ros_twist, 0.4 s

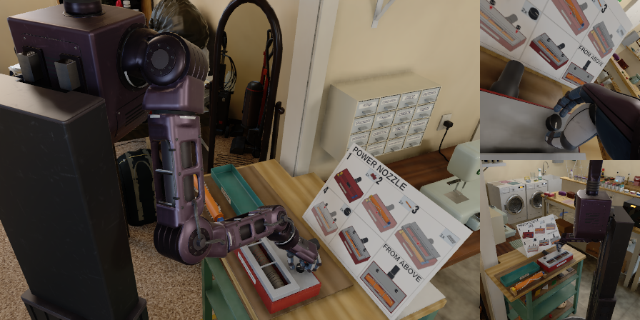R 211 -431 73, 0 0 -100, 35 -94 0, 32, tips 12 17 104, 20 62 105, 5 62 106, -8 34 56, -18 33 50. Base. Camera -481 -496 854, 78 29 -56, 37 -93 4

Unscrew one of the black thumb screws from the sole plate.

twist: {linear: {x: 0.002, y: -0.002, z: 0.002}, angular: {x: 0.00, y: 0.00, z: 0.00}}
gripper: {position: 0.032}
thumb: {thumb_x: 0.000, thumb_y: 0.000, thumb_z: 0.000}
index: {index_x: 0.000, index_y: 0.000, index_z: 0.000}
middle: {middle_x: 0.000, middle_y: 0.000, middle_z: 0.000}
ring: {ring_x: 0.000, ring_y: 0.000, ring_z: 0.000}
little: {little_x: 0.000, little_y: 0.000, little_z: 0.000}
cmd_vel: {linear: {x: 0.000, y: 0.000}, angular: {z: 0.000}}
